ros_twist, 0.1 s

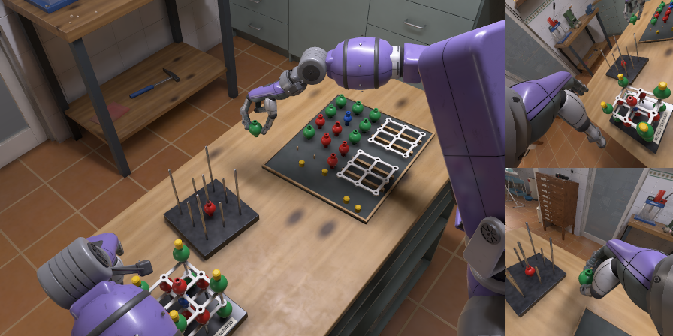R 597 -406 181, 12 35 -93, 98 -16 7, 27, tips 14 24 124, 24 67 125, 6 67 125, -10 43 56. L 645 131 276, 0 0 -100, -62 79 0, 96, tips 15 12 123, 21 -106 124, 4 -106 125, -13 -107 122. Base. Camera 246 419 978, 28 -63 -73, -93 -35 -6

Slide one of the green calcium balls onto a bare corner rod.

right_twist: {linear: {x: 0.109, y: 0.164, z: 0.097}, angular: {x: 0.00, y: 0.01, z: 0.08}}
right_gripper: {position: 0.012}
right_thumb: {thumb_x: 0.000, thumb_y: 0.000, thumb_z: 0.000}
right_index: {index_x: 0.000, index_y: 0.000, index_z: 0.000}
right_middle: {middle_x: 0.000, middle_y: 0.000, middle_z: 0.000}
right_ring: {ring_x: 0.000, ring_y: 0.000, ring_z: 0.000}
left_twist: {linear: {x: 0.000, y: 0.000, z: 0.000}, angular: {x: 0.00, y: 0.00, z: 0.00}}
left_gripper: {position: 0.096}
left_thumb: {thumb_x: 0.000, thumb_y: 0.000, thumb_z: 0.000}
left_index: {index_x: 0.000, index_y: 0.000, index_z: 0.000}
left_middle: {middle_x: 0.000, middle_y: 0.000, middle_z: 0.000}
left_ring: {ring_x: 0.000, ring_y: 0.000, ring_z: 0.000}
cmd_vel: {linear: {x: 0.000, y: 0.000}, angular: {z: 0.00}}
